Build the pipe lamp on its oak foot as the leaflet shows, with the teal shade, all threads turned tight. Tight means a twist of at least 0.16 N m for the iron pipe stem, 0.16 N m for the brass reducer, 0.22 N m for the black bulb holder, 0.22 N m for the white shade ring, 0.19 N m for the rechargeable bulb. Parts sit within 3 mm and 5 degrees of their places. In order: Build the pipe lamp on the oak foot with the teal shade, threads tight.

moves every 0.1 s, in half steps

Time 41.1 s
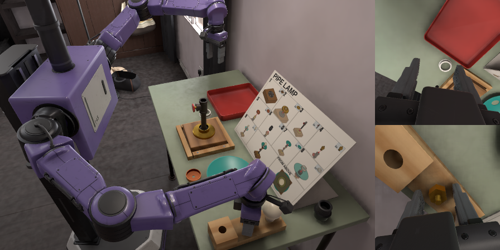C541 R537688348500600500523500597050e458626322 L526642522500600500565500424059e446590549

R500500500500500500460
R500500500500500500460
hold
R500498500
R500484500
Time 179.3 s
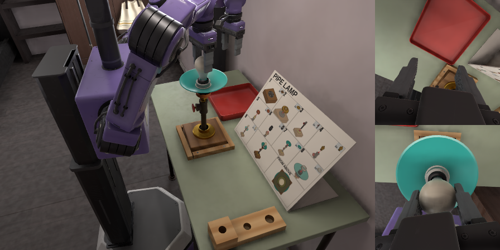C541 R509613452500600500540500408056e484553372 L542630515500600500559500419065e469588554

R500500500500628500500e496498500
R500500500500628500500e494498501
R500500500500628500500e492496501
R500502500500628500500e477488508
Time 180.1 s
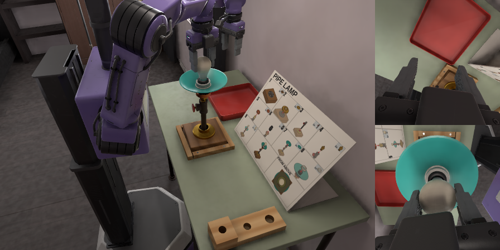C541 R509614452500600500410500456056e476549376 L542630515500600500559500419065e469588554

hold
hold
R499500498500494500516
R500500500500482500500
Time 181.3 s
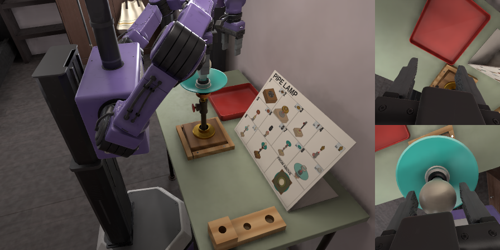C541 R509614452500600500523500403072e496560369 L542630515500600500559500419065e469588554

R500500500500374500500e558552497
R500500500500374500500
R500502500500374500500e554556505
R500500500498374501500
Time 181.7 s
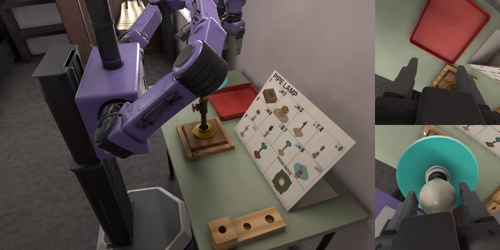C541 R509614452500600500588500453072e506570368 L542630515500600500559500419065e469588554

R500500500498372501500e545560513
R500500500500372500500
R500502500500374500500e538564518
R500500500500374500500
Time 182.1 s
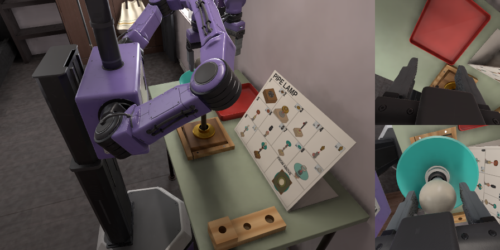C541 R509614452500600500594500535072e514582371 L542630515500600500559500419065e469588554

R500500500500374500500
R500500500500374500500
R498502501500372500500e511522510
R498502501500372500500e503506503
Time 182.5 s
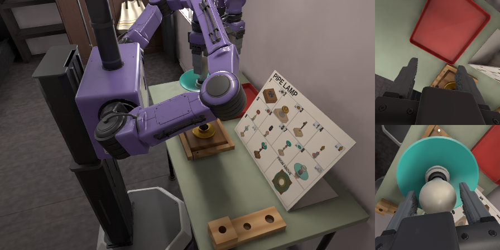C541 R509614452499600500535500594072e519590374 L542630515500600500559500419065e469588554

R499500498499374498500e498496496
R499500498500374500500e499498498
R500498500500372500500e500500500
R500498500500372500500e501502502
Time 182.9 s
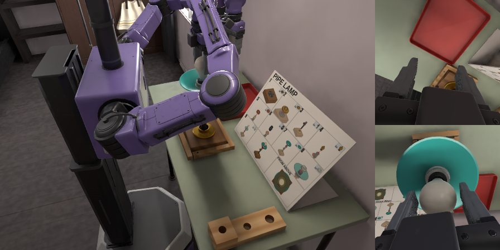C541 R509614452500600500453500588072e518590374 L542630515500600500559500419065e469588554

R500500500500372500500e500502500
R500500500500374500500e499500498
R500500500500374500500e499500498
R500500500500372500500e502504499
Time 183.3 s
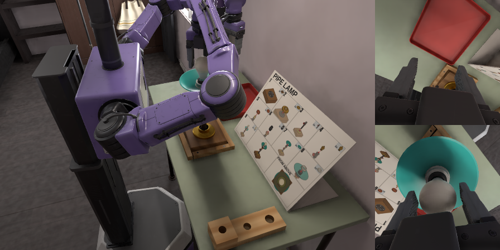C541 R509614452500600500403500523072e518590374 L542630515500600500559500419065e469588554

R500500500500372500500e502504499
R500500500501380502500
R500500500501420502500
R500500500500464500500
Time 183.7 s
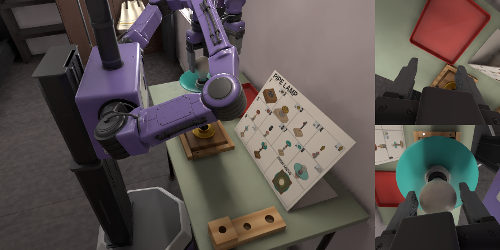C541 R509614452500600500413500450072e519593375 L542630515500600500559500419065e469588554

hold
hold
hold
R499500498500500500479
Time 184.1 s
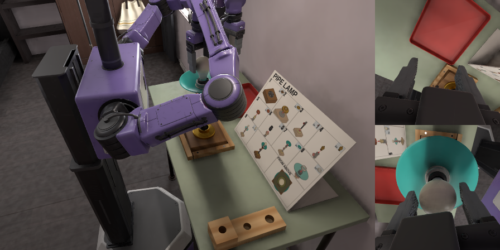C541 R509614452500600500415500447072e520593376 L542630515500600500559500419065e469588554

hold
hold
R500500500
R500500500500528500500
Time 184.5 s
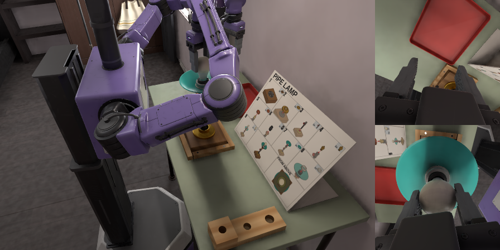C541 R509614452500600500415500447056e520593376 L542630515500600500559500419065e469588554

R500500500500574500493
R500500500500614500504
R499500498500630500500
R499500498500634500500
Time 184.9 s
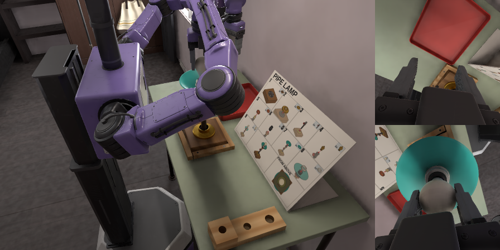C541 R509614452500600500400500508056e516584372 L542630515500600500559500419065e469588554

R500500500500634500500e462438482
R500500500500634500500
R500500500500634500500e457442490
R499500498500634500500
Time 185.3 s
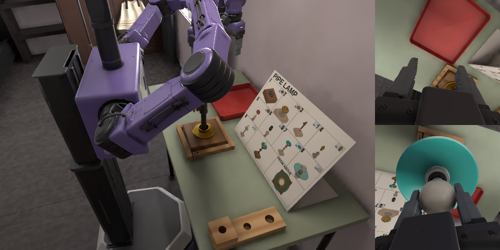C541 R509614452500600500444500583056e508572369 L542630515500600500559500419065e469588554

R499500498500634500500
R500500500500634500500e444446500
R500500500498634501500
R500500500498634501500
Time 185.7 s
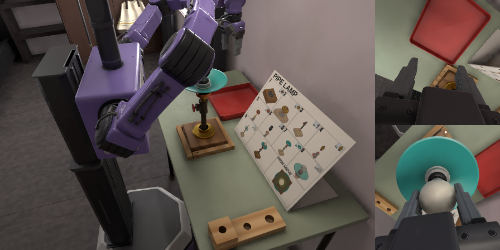C541 R509614452499600500530500595056e497561369 L542630515500600500559500419065e469588554

R499500498499634498500e435452515
R499500498497634499500
R499500498498634501500e452472516
R500500500498634501500e475488508
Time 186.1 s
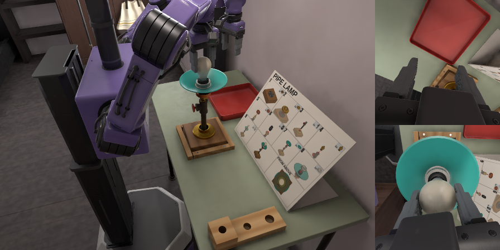C541 R509614452500600500593500536056e485553371 L542630515500600500559500419065e469588554

R499500498500632500500e495498504
R499500498500634500500e503500501
R499500498500634500500e502500499
R500500500500634500500e501500502
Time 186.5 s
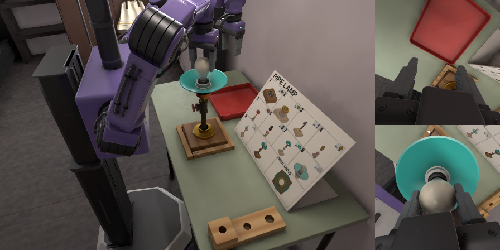C541 R509614452500600500587500450056e484553372 L542630515500600500559500419065e469588554

R500500500500634500500e499500503
R500500500500634500500e501500502
R500500500500634500500e500500500
R500500500500634500500e502500499
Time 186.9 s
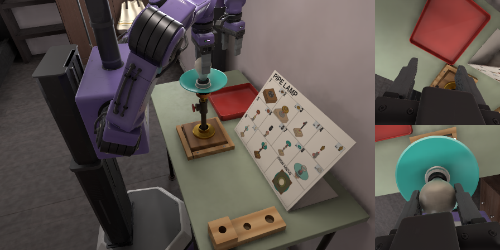C541 R509614452500600500516500401056e484553372 L542630515500600500559500419065e469588554

R500500500500636500500e500500500
R499500498500620500500e490496502
R499500498500592500500
R500500500500568500500
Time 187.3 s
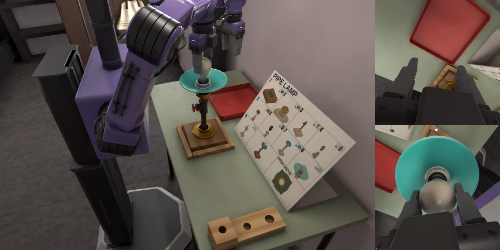C541 R509615452500600500441500419056e482552372 L542630515500600500559500419065e469588554

R500500500500558500500e471486513
R500500500500558500500
R499500498500558500500
R500500500500550500500
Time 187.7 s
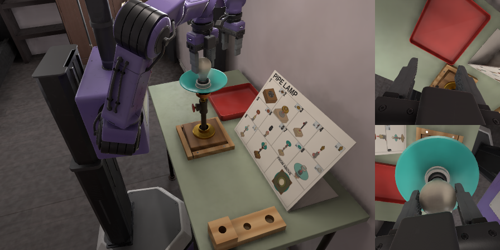C541 R509615452500600500417500445057e477549375 L542630515500600500559500419065e469588554

R500500500500530500500
hold
hold
R499500498500504500516
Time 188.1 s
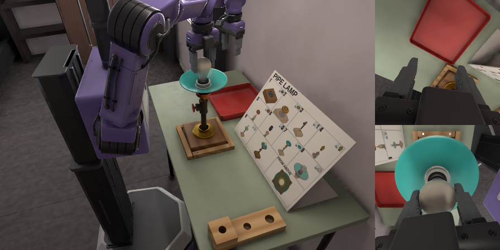C541 R509615452500600500411500455056e475549376 L542630515500600500559500419065e469588554

hold
hold
hold
R500498500
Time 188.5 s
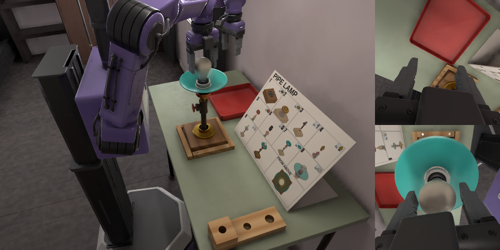C541 R509615452500600500410500456072e474549376 L542630515500600500559500419065e469588554

R500482500
R500464500e498500496
R500446500e497498497
R503436497e495498498
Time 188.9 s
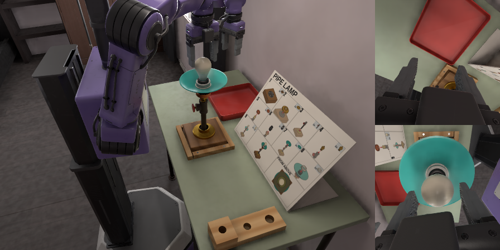C541 R509607452500600500410500457072e474548376 L542630515500600500559500419065e469588554

R515434489e497498497
R531440476e505502491
R561462454e520506481
R589488433e535512470
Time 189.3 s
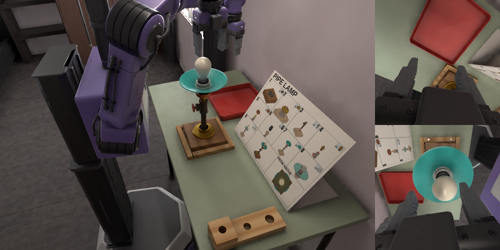C541 R517597446500600500410500456072e475549374 L542630515500600500559500419065e469588554

R606520422e544518461
R609546420e550524459
R601568426e550528459
R589580433e550530463
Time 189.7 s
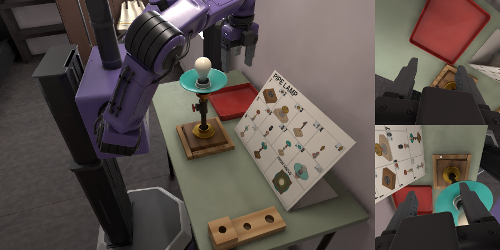C541 R537606431499600500410499457072e484553366 L542630515500600500559500419065e469588554

R567578449e539528470
R548568464e530522478
R524542481
hold
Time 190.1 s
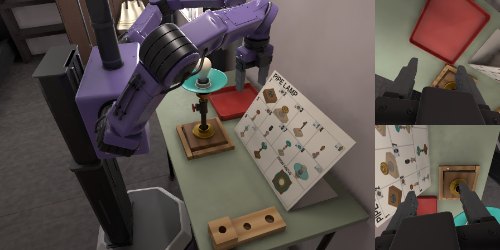C541 R546618425499600500410499456072e490557362 L542630515500600500559500419065e469588554

hold
hold
R500500500
hold
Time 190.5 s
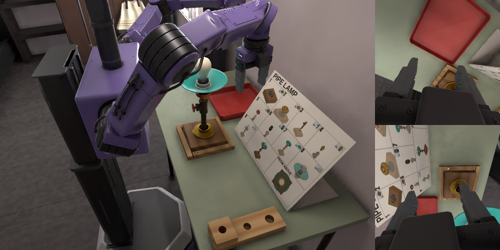C541 R546617425500600500410500456072e490557362 L542630515500600500559500419065e469588554

hold
hold
hold
hold
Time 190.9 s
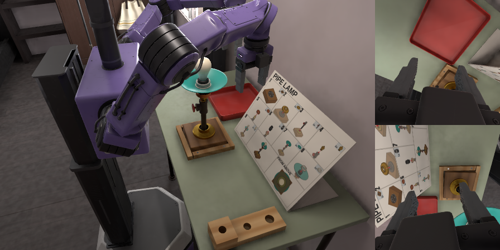C541 R546618425500600500410500456072e490557362 L542630515500600500559500419065e469588554

hold
hold
hold
hold
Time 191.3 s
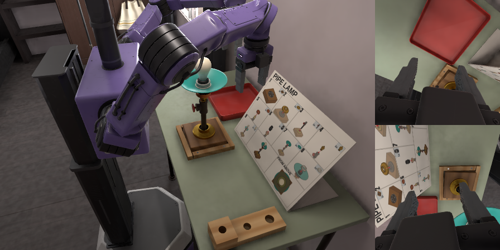C541 R546618425500600500410500456072e490557362 L542630515500600500559500419065e469588554

done
